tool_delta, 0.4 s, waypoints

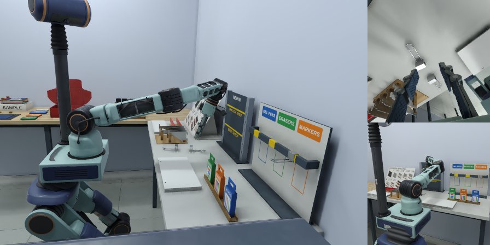R 100 389 1204, -32 95 3, -25 -5 -97, 52. Base. Camera 505, 1 26 96, 100 -5 0

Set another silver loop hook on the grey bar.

R483470546498492479500 B500500500
